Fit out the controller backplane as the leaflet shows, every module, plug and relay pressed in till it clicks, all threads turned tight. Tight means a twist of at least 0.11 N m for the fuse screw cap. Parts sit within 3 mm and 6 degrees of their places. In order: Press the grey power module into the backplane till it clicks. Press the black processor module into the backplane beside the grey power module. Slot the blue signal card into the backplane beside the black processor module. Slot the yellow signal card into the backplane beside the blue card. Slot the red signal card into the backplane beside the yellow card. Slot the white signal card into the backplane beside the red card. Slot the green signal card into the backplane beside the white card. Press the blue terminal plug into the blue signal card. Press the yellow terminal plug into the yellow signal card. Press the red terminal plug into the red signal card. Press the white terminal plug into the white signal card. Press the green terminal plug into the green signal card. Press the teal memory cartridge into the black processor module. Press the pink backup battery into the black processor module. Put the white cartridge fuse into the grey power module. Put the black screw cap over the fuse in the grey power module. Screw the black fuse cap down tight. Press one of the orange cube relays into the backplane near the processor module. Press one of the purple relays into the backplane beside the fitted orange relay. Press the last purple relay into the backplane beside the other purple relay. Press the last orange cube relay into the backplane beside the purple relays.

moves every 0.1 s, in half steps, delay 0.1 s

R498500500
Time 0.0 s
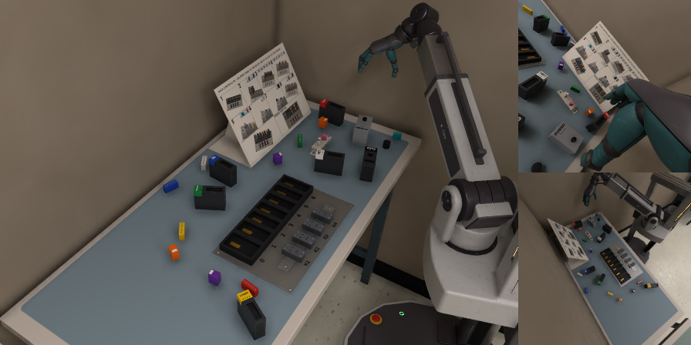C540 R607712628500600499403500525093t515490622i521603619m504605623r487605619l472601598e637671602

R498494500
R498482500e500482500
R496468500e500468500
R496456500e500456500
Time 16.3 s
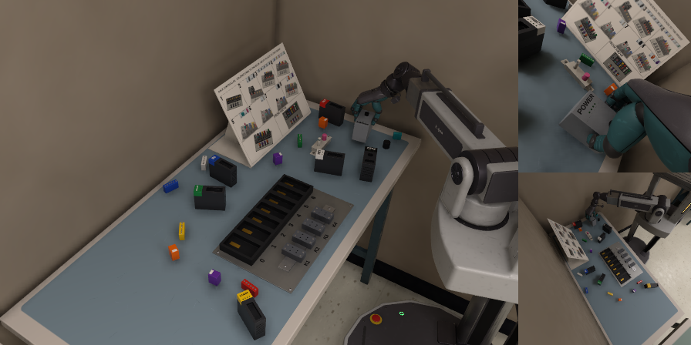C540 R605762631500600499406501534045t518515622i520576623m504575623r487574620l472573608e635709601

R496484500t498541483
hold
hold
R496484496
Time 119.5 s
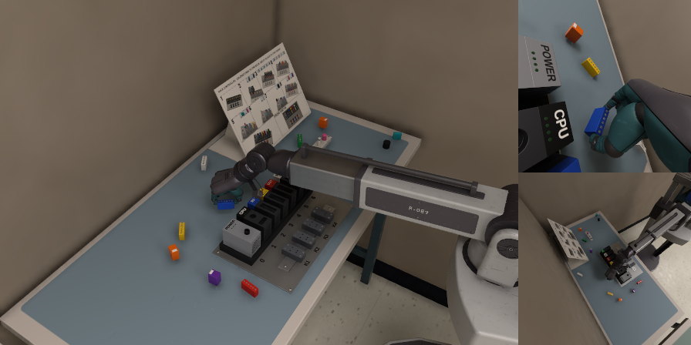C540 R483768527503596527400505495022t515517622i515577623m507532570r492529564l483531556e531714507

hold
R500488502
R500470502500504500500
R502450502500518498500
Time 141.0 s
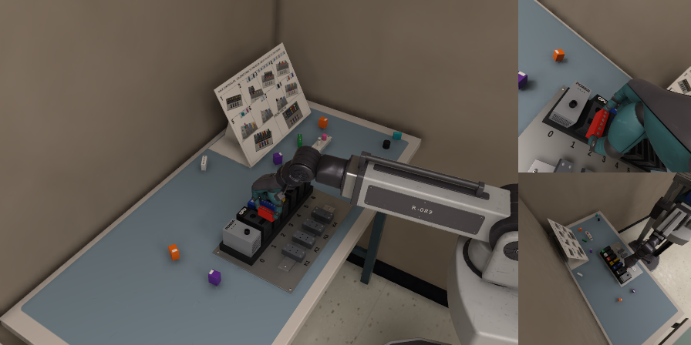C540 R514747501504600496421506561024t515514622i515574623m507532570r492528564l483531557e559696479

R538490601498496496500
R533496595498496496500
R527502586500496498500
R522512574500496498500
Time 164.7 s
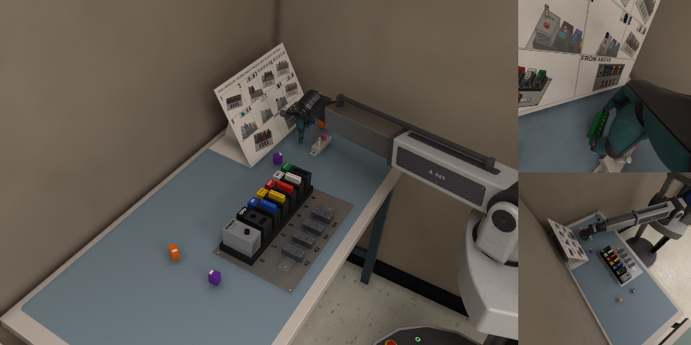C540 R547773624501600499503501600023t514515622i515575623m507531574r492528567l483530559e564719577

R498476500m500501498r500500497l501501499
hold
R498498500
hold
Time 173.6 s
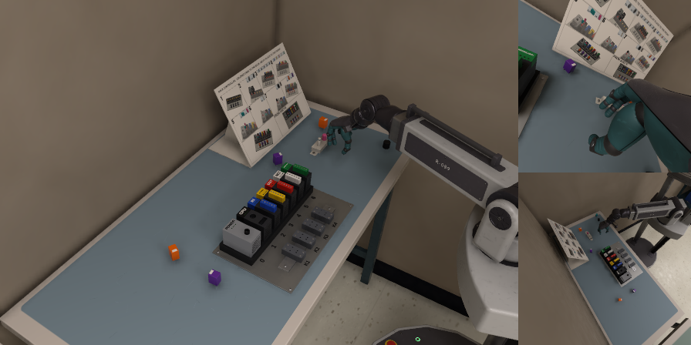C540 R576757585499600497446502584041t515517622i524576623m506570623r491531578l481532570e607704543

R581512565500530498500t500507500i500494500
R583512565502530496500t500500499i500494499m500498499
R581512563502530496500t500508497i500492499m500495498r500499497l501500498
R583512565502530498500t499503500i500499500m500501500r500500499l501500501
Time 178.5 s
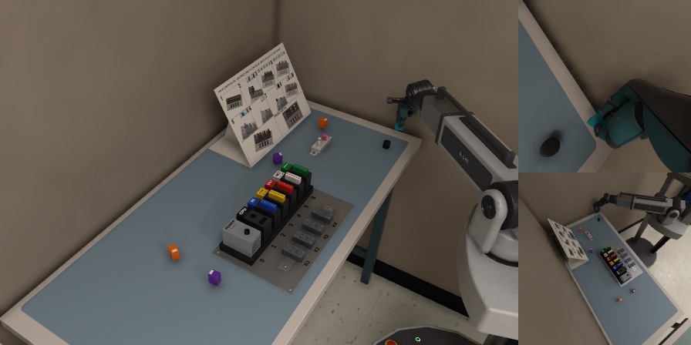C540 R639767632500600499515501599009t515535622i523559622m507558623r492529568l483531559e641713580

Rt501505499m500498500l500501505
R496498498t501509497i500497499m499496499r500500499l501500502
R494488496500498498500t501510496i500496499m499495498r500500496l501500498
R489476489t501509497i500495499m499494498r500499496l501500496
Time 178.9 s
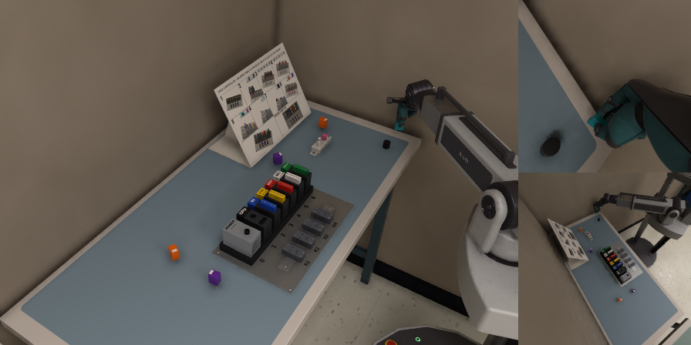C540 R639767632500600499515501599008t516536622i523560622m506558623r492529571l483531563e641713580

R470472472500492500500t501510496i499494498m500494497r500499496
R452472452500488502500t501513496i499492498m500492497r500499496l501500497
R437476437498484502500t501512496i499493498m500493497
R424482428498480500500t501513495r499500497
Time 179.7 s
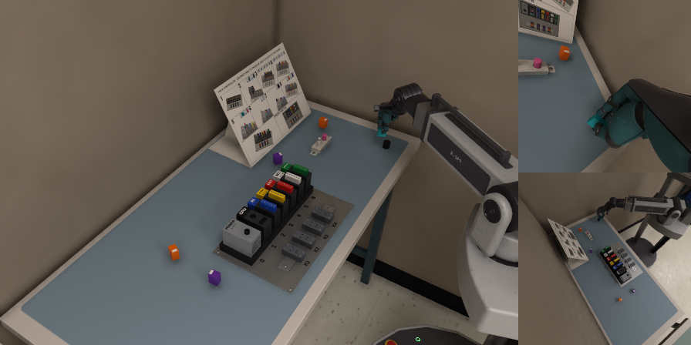C540 R615757607500600498492502600008t516535622i523559622m507558623r492529564l483531557e629705559

R415486429496478504500t500503499i500499500r500501502l501500505
R411486433498478504500r500501504l501500505
R407486438498478502500t500503499i500501500m500499499r500501504l501500505
R404486446498478502500r499500504l500500505
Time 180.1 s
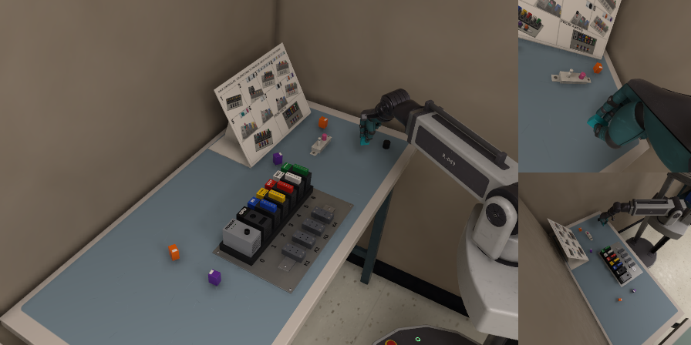C540 R596754591500600497477503597009t515534622i523559622m507558623r492530568l483531561e619703545

R402486448496478504500i500499500
R402486444496480504500t500506498i500497499m499496499
R404486440498480502500t501508498i499496499m499495499r500500497l501500499
R407486436498480502500t501509497i499496499r500499496l502500497
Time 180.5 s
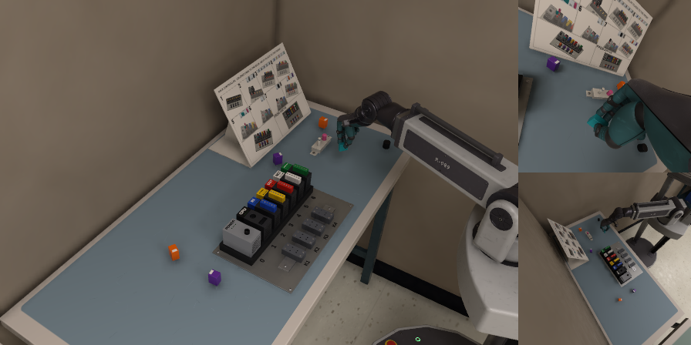C540 R576751579499600495462504592009t515535622i524559622m506558623r491530572l482531564e606700537

R411486433498480504500t501513495i499494498m500493497
R415488429498480504500t501514495i499493498r500499496l501500497
R418488425498480504500t501512496i499494499r500499496l501500497
R420488423498480504500r500500496
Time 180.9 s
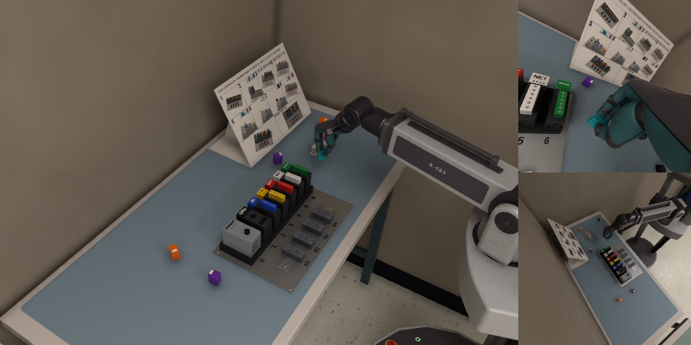C540 R557748564499600495448504585007t516536622i524559622m507558623r492529568l483530560e594697528

R422486420498480504500r500500496l500501498
R426486418498480504500t501509497i499496499m499495498
R431486414498480504500t500507497i500498499m499496498
R433486412496480502500t500505499i500499500m499497499r500501499l501500501
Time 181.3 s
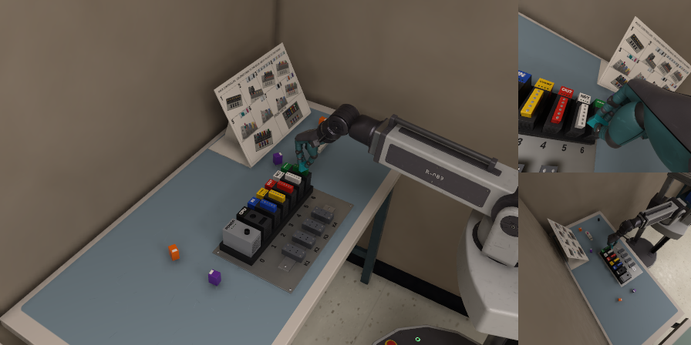C540 R541745545498600494436503577008t515535622i523558622m506558623r492528565l482531557e584695516

R437488411496480502500t500504499m500498499r500501501l501500503
R441488409498478504500t500503499i500499500m500499499r500501503l501500505
R445490405498478504500t500503499r499501504l501500506
R447494407498478504500t500502499i500501500r499501505l500500506
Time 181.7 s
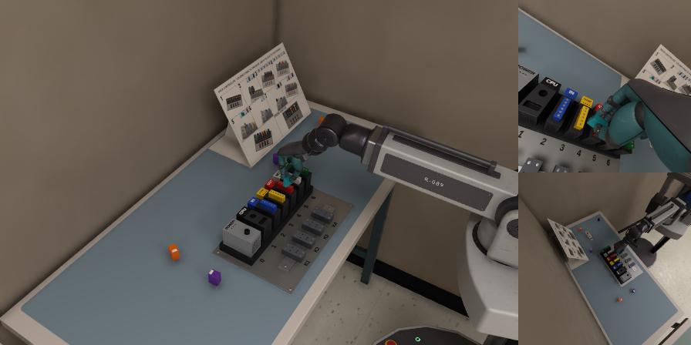C540 R528742525498600492425503566009t515534622i524559622m506558623r492529568l483531560e575693503

R444502417498480504500m500498500l500501505
R441512431498482504500t500504499i500499500r500500502
R448524448498486502500t501506498i500497499m500497499r500500499l501500501
R459534463498490502500t501507498i500496499m500496498r500499496l501500499
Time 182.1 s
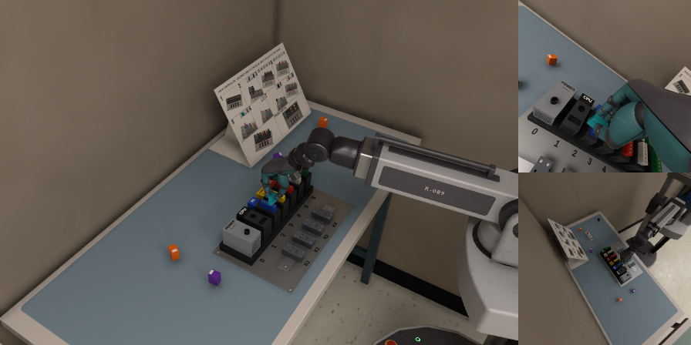C540 R516743507497600491416502554009t515535622i524560622m506558623r492530573l482531565e568694492

R472538478498494502500l501500498
R483536489498496502500t501509497i499496499m500495498r500499496l501500497
R492528495t501514495i498493498m499493497r500499496l501500497
R496520500r500499496l501500497
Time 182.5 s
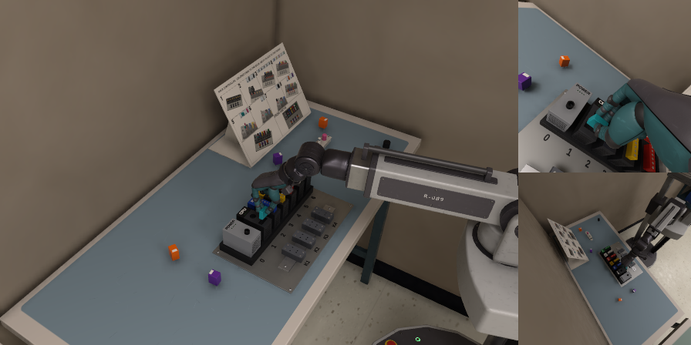C540 R511751503497599490414502551008t516535622i524559622m507558623r492529570l483531562e563700489

Rr500500496l501500497
Rr500500496
R500500502l501500498
hold
Rt501512496i499494499r500500497
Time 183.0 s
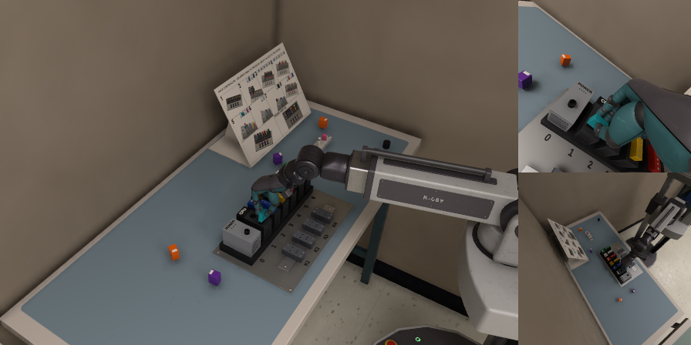C540 R511753502496599490414502551007t515536622i523559622m506558623r492529565l483531557e562702489

hold
R500500504t501511496m500494498
Rt501509497i500496499m500495498
Rt500507498i500497500m500497499l500500501
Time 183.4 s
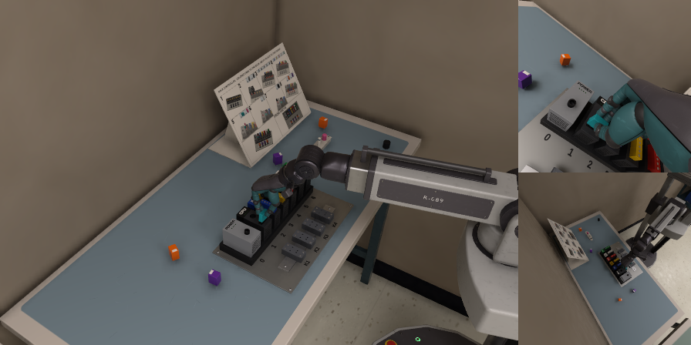C540 R511753503496599490414502551007t515535622i523558622m506558623r492529564l483531556e563702489

Rt500505499i500498500r499501500l500500503
Rt500504499i500499500m500498499r499501502l501500505
Rt500503499r499501504l501500506
R498504504t500503499i501500500m500499500r500501505l501500506
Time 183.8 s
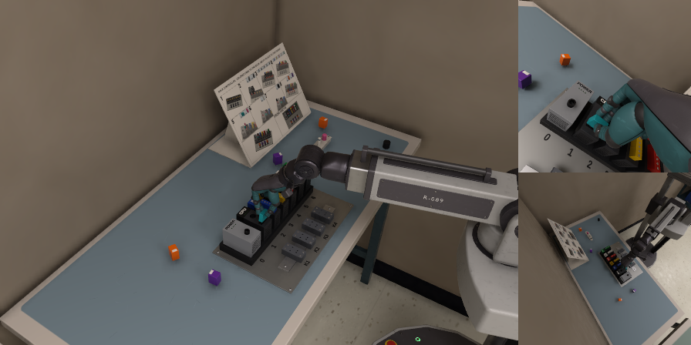C540 R511753503496599490414502551009t515534622i523559622m506558623r492529566l483531559e563702489

R498510506504500498500t500502499r500501505l500501506
R498512506r500501504l500501505
R498512502i499500500m500498499r499500503l500501504
R500510502l500501503
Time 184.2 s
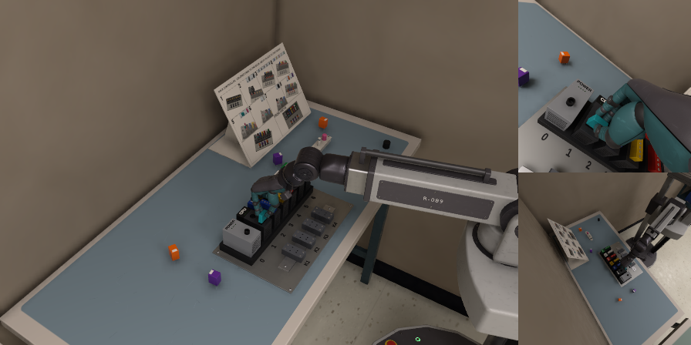C540 R511755503497600492414501551010t515534622i524559622m506558624r492531573l482531565e562703489

R502508504r500500501l500501503
R500506504504500496500r500500501
R496508498511500491500t501503499i500499500
R494508496513500491500t501504499r500500499
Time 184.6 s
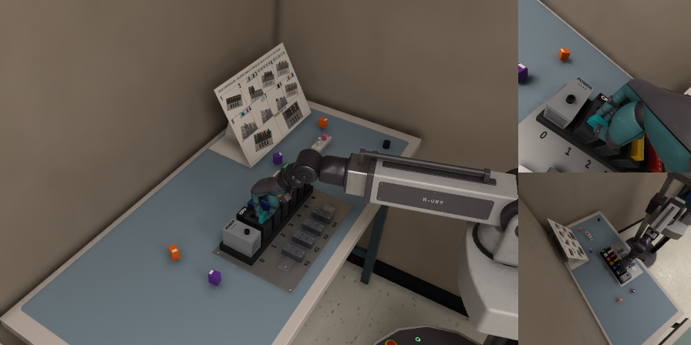C540 R511756504499600494414502551009t515534622i523559622m506558623r492531576l482532568e562704489

Rt501505499i500498500m500498499r500500498l501500499
Rr500499497l501499498
Rr500499496
hold
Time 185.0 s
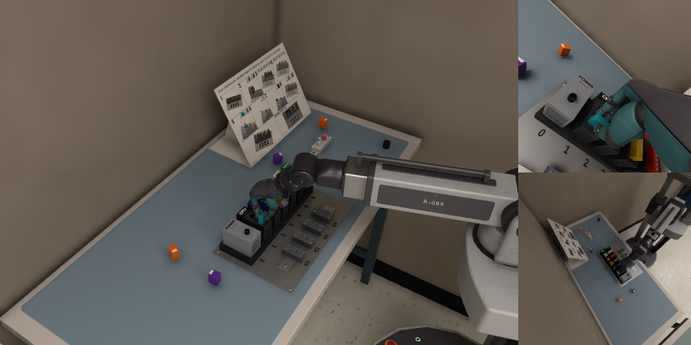C540 R511757503502600499414502551009t515535622i524559622m506558623r492530574l482531566e560705486

R498504500502500498500t501509497i499496499m500495498
R496506500508498495500t502517493i499492498m499491496r500500497l501500498
R496510500508498495500t503524489i498488496m499488494r500499496l501500497
R498516500r500499496l501500496
R500518500i498488496m499488494r500499496l501500496
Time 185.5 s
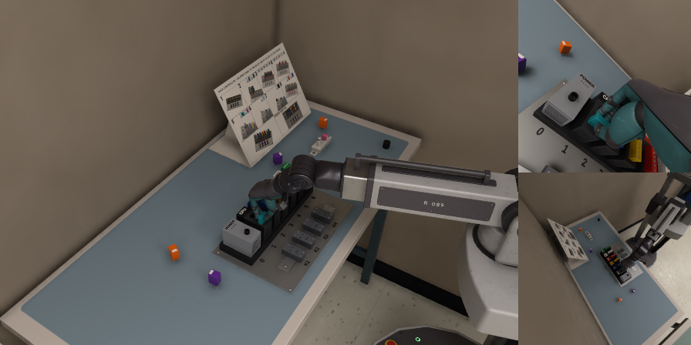C540 R511758503504600503414502550007t515536621i524558622m506557623r492529571l483531563e558705484

R500518500500500498500r500499496l501500496
R498516500r500500496
R498512502
R500508502
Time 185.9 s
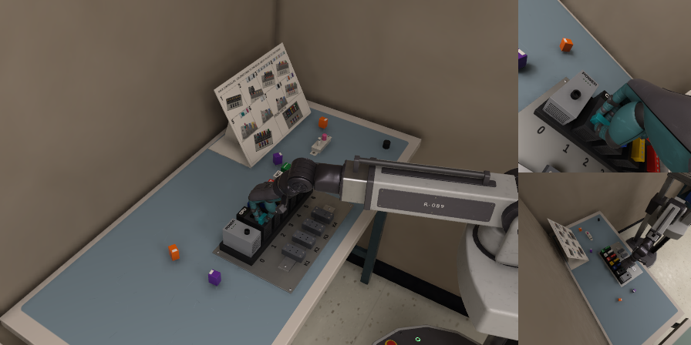C540 R511759503505600504413502550006t515536621i524558622m505557622r492528567l483531559e558706484

R500504502r500500497l500500499
R500502502t501512496i499494499m500494498r500500499
R500500502t500500499i500499500m500499500r500500501l500500501
Rt500499500i500501500m500501500r500500501l500500501
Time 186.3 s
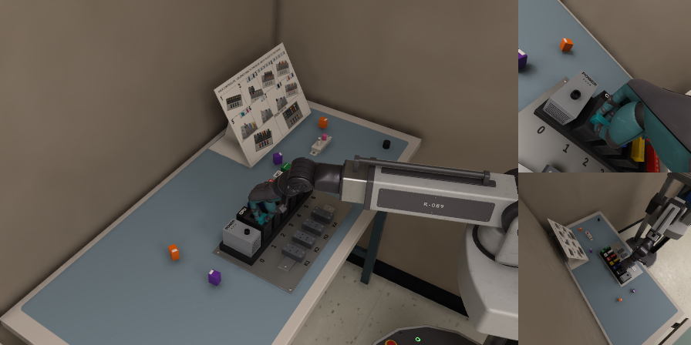C540 R511759503505600504413502550007t515536622i524559622m505558623r492528565l483531557e558706484

hold
R500500502t500500499i500502500m500501500
Ri500502500m500501500
Rt500495500i500506500m500505500r500500501l501500501
Rt500492500i500509500m500508499r500500503l500500502
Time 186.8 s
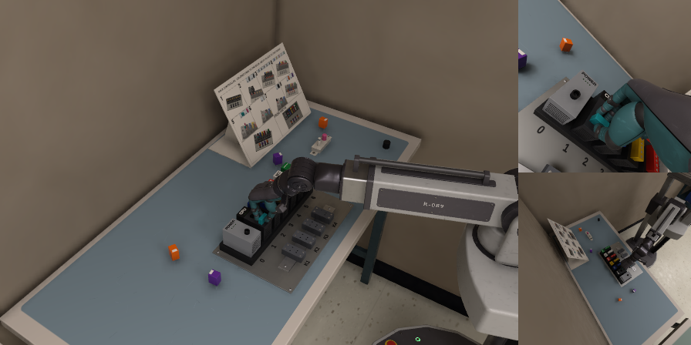C540 R511759503505600504414503550011t515534621i524561623m505559623r492528566l482531558e558706484

R498500502t500493501i500507500m501507500l500499506
Rt500499500i500501500m501502500r499502506l500501509
R500492502t500498500i500502500m501503500r499502506l500501505
R502480506t500497500i500504500m501505500r499502506l500501503
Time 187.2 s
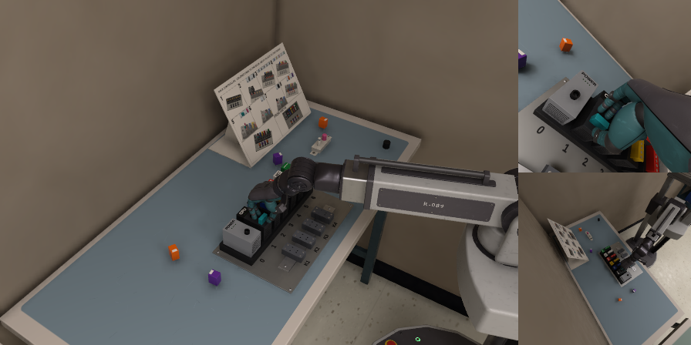C540 R511759503505600504414503550025t515527622i524568623m505567623r492529570l482530563e558706484

R508468521i500504500l500501502
R519460544r500501503l500501502
R533466569500502502500r500501502l500501505
R543482590
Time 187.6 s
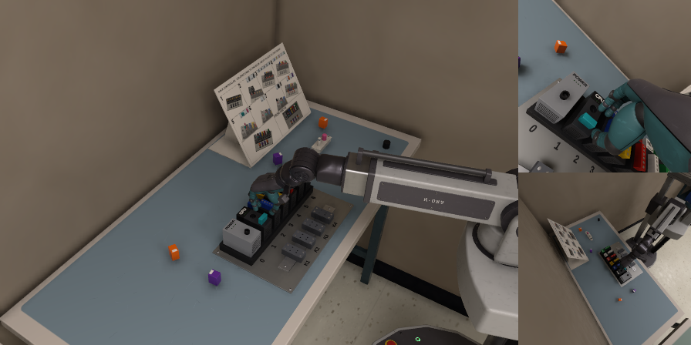C540 R513752508505600504414503550032t515524622i524572623m506571623r491531576l482532567e560701488

R546494600498502500500l500501502
R548500604l500500501
R548504604500502500500
R548506604l500500501
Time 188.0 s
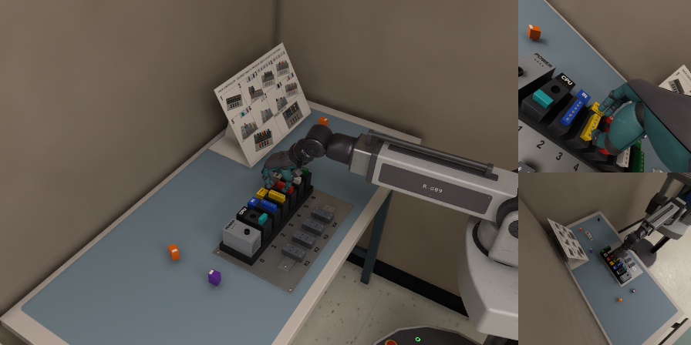C540 R523750528504600502414503551032t515524622i524572623m506572623r491532578l482532570e569699505

R548506602500504502500
R550504602
R548504600
R548506602502502500500
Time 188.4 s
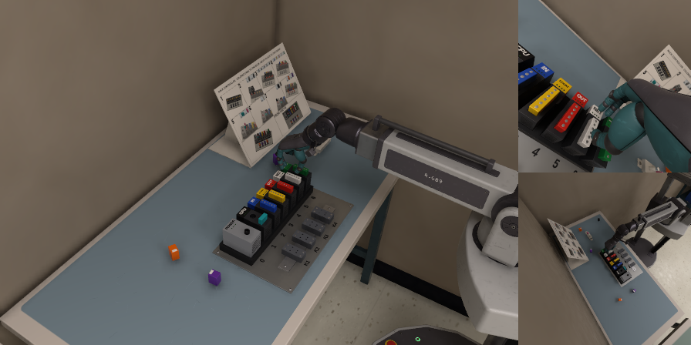C540 R534751551503600501415502553032t515524622i524572623m506572623r491532578l482532570e577700523

R548506602500504500500
R546504600
R546504600
R548506602502502500500
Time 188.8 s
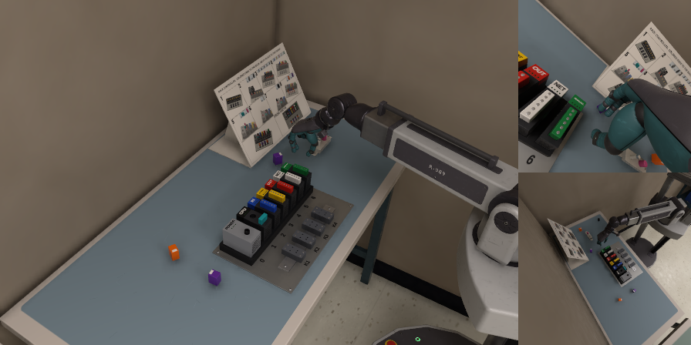C540 R544752573502600500416502554032t515524622i524572623m506572623r491532578l482532570e585701542

R548506600500504500500
R548504600
R546504600500502500500
R546504600
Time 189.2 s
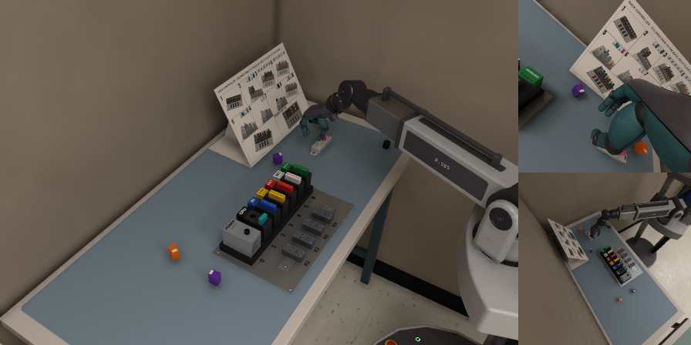C540 R555753596502600500417502555032t515524622i524572623m506572623r491532578l482532570e593702562

R546510596502502500500
R543518592502504500500
R536528577
R526538554500502500500
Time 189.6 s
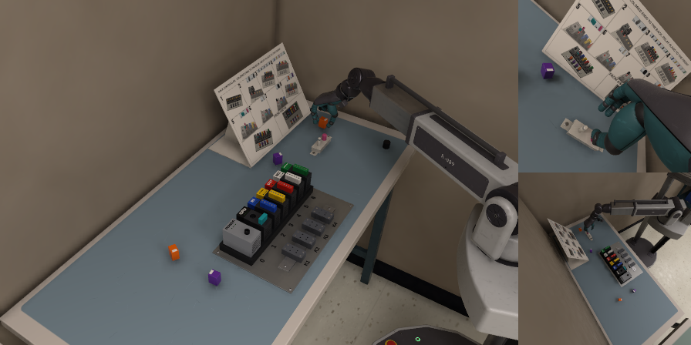C540 R566756617501600500417501556032t515524622i524572623m506572623r491532578l482532570e600704582

R514540531
R505530512
R500518502
R498508500
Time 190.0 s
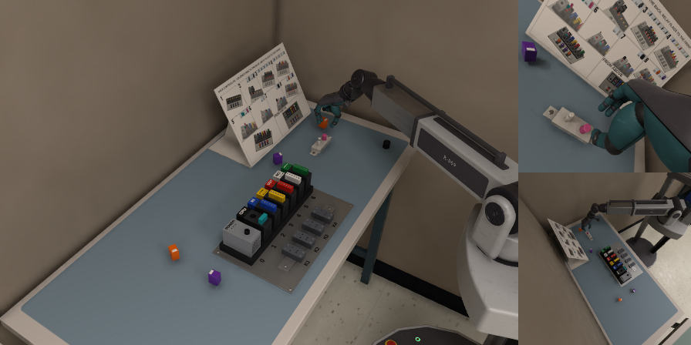C540 R570763626501600499418501557032t515524622i524572623m506572623r491532578l482532570e603710590

hold
hold
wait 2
R496498498
hold
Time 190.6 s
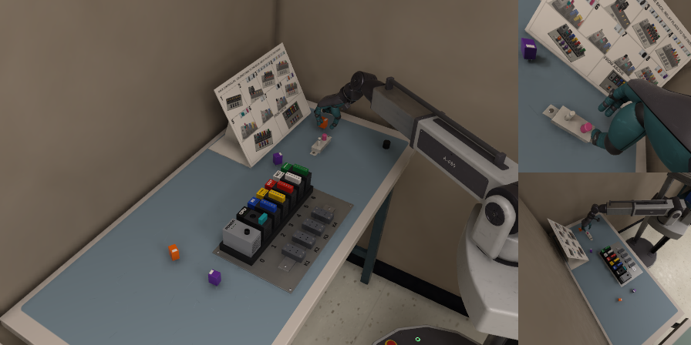C540 R570764626501600499418501557032t515524622i524572623m506572623r491532578l482532570e603711590

hold
R498502498
R500516498
R500534498500498502500t500501500m500499500
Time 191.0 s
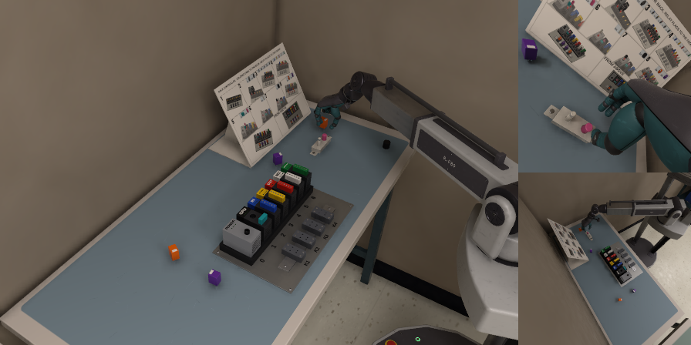C540 R570765625501600500418501557032t515524622i524572623m506572623r491532578l482532570e603711589

R500546498t500504500i500497500m500495500
R500550498t500508500i500493500m500492500
R498540500t500510500i500490500m500490500
R498526500t500510500i500490499
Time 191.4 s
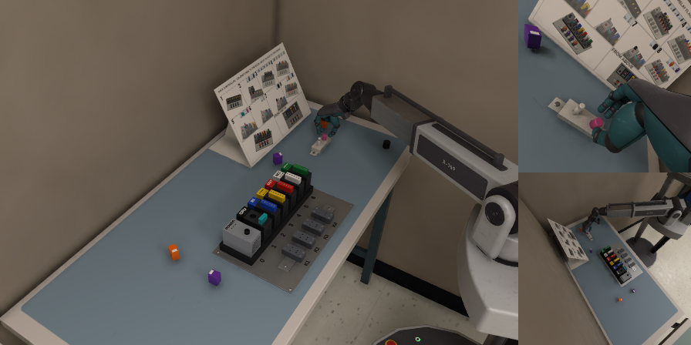C540 R570775625500600499417500556022t515529622i524567623m506566623r491532578l482532570e604719590

R498512500t500503500i500496500m500495500
Rt500498500i500497499m500498500
Rt500501499i499502500
Rt500507498i499499500m500497499r500499497l501500499
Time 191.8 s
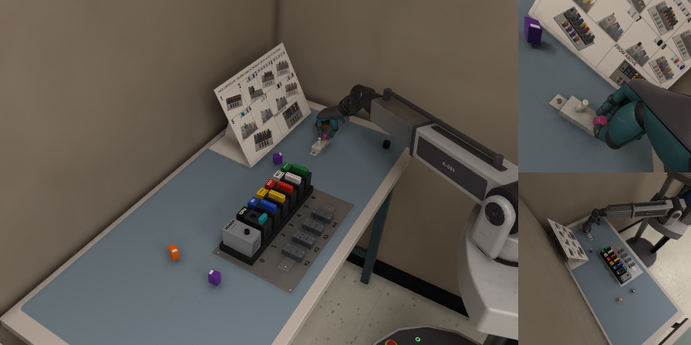C540 R570777625500600499417500556013t515533622i524560622m506561623r491532578l482532570e604722590

Rm500497498r500499496l502499496
Rt500504499i500499500
Rt500505498i500498499m499495498r500499496l501499496
Rt500506498i500497499r500499496l501499496
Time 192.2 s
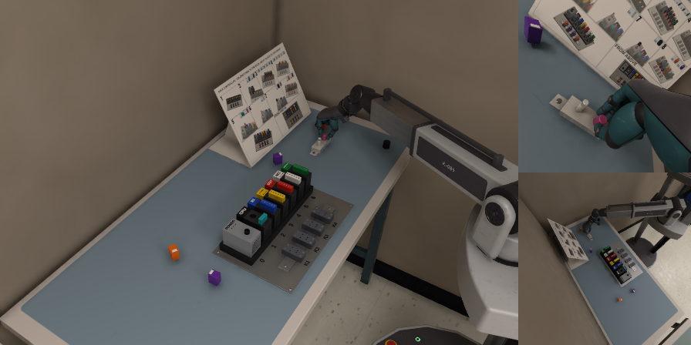C540 R570777625500600499417500556011t515535621i523562623m507561622r492531575l483531566e604722590

Rt501508497i499497499m499494498r500499496
Rm500495498r500499496l501500496
R498496498r500499496l501500497
R498490498t500507498r500499496l501500497
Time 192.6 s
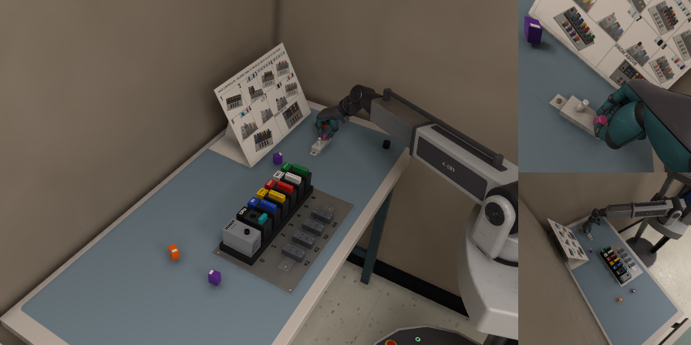C540 R570777625500600499417500556010t516535621i523561622m506560622r492530571l483530562e604722590

R498482500r500499496l501500497
R498476500
R498468500r500500496
R498462500r500500496l500501499
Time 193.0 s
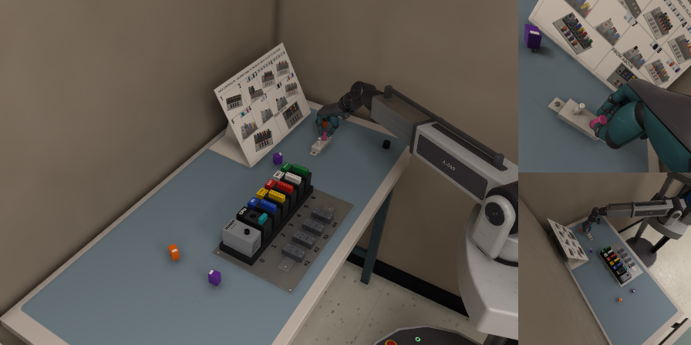C540 R570773625500600499417500556010t516535621i523561622m506560622r492528567l484530558e604719589

R498466500
R498474500
R498486500
hold
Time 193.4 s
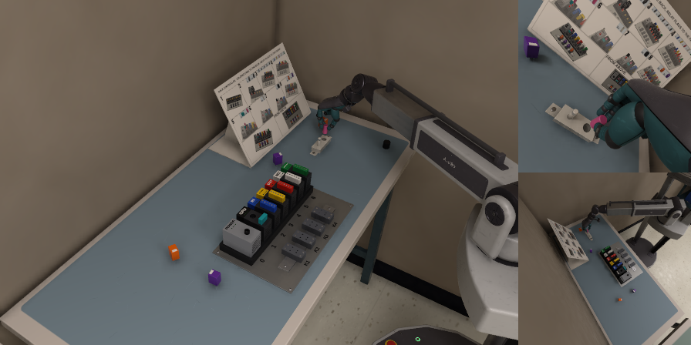C540 R570766625500600499417500556010t516535621i523561622m506560622r492529565l483531557e604713589

hold
hold
R494488496500502500500t499507498r500500498
R489476489500504500500
R472470472498510500500
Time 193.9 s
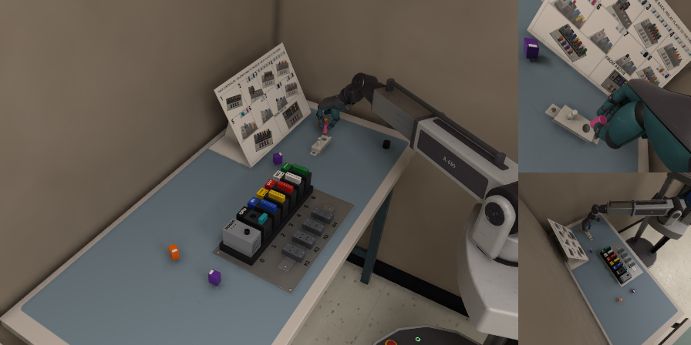C540 R570765625500600499418500557010t516535621i523561622m506560622r492529565l483531557e604712589

R454470452498518500500
R437476435500524502500t499508497i500497499
R428482424500526502500t499510496i500496499m500495498
R424484418498528502500t500511496i500495499m500494498
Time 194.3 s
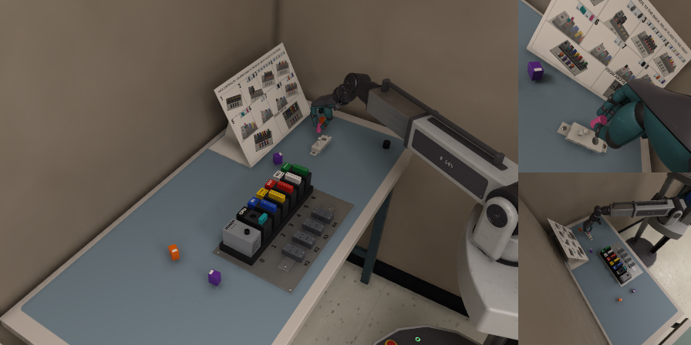C540 R561759615499600499425500567010t515535622i523561622m506560622r492528564l483531556e595707578

R426486418498528502500t500511496
R427486414498528502500m500493497
R429486412498528502500
R431486410498528502500m499492497
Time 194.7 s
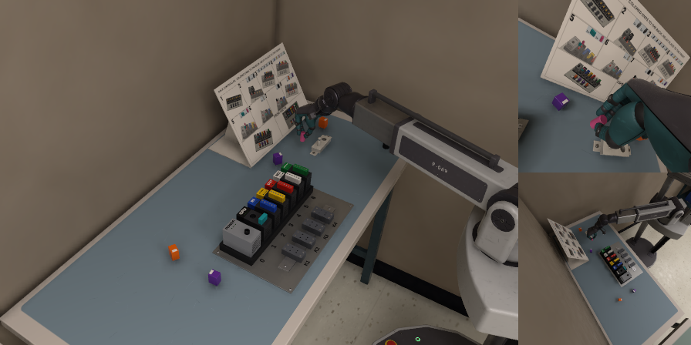C540 R545755597498600498441500581009t515536621i524560622m507560623r492528564l483531556e580704558

R435486411496526502500
R439486411496526502500
R441488407498526502500
R446488403498526502500
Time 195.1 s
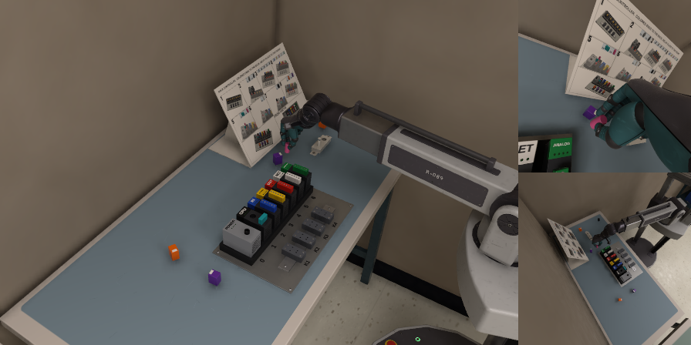C540 R531752577496600497460501591009t515536621i524560622m506560623r492528564l483531556e566701538

R450488404496526502500
R450488400496526500500
R454488400496526500500
R458486398496526502500
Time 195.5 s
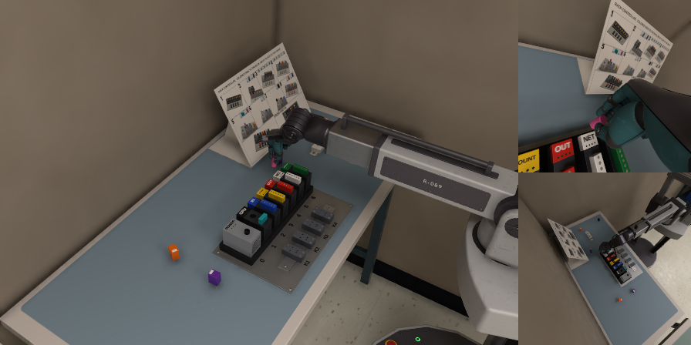C540 R520749555495600497479502598009t515536621i524560622m506560623r492528564l483531556e553699518

R460486398496524502500
R462488397494524500500
R466490399494526500500
R471492407496524500500
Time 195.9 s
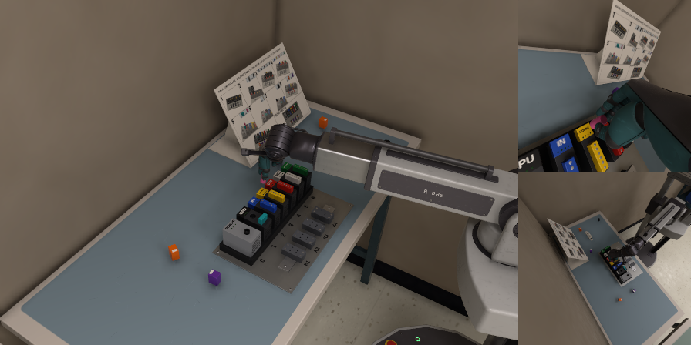C540 R511746532493600497499503600009t515536621i524560622m506560623r492528564l483531556e542696498

R475498414496522500500
R478508426494520500500
R483518440494516500500
R487526459496510500500
